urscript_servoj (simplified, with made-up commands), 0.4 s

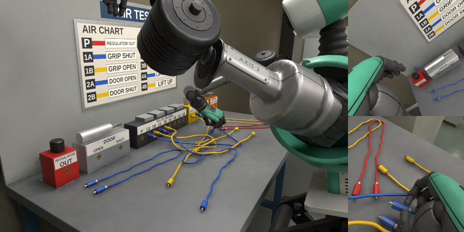R joints 113 34 -124 78 -80 109 27, 509 -322 38, 14 -39 -91, -95 -32 -1, 1, tips 17 34 107, 19 56 110, 7 44 63, -10 41 57, -21 41 52. L joints 132 46 -61 85 84 -115 37, 470 239 487, 0 0 -100, -100 0 0, 96, tips 15 12 123, 21 -106 124, 4 -106 125, -13 -107 122, -28 -104 102. Torso joints 198. Base. Camera 39 727 404, 54 -80 -27, -83 -56 0
right: servoj([1.9724, 0.5867, -2.1612, 1.3569, -1.4028, 1.9026, 0.4787])
right: rq_move(252)
right: set_thumb([0.017, 0.034, 0.107])
right: set_index([0.019, 0.056, 0.110])
right: set_middle([0.007, 0.044, 0.063])
right: set_ring([-0.010, 0.041, 0.057])
right: set_little([-0.021, 0.041, 0.052])
left: servoj([2.3071, 0.7982, -1.0626, 1.4920, 1.4654, -2.0078, 0.6538])
left: rq_move(0)
left: set_thumb([0.015, 0.012, 0.123])
left: set_index([0.021, -0.106, 0.124])
left: set_middle([0.004, -0.106, 0.125])
left: set_ring([-0.013, -0.107, 0.122])
left: set_little([-0.028, -0.104, 0.102])
set_torso([0.198])
set_base([0.000, 0.000, 0.0000])

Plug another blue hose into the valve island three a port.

right: servoj([2.0128, 0.5954, -2.1734, 1.4205, -1.4222, 1.8677, 0.4673])
right: rq_move(255)
right: set_thumb([0.019, 0.046, 0.100])
right: set_index([0.021, 0.043, 0.100])
right: set_middle([0.007, 0.044, 0.062])
right: set_ring([-0.010, 0.043, 0.056])
right: set_little([-0.022, 0.042, 0.050])
left: servoj([2.3027, 0.8019, -1.0627, 1.4971, 1.4662, -2.0055, 0.6553])
set_torso([0.199])
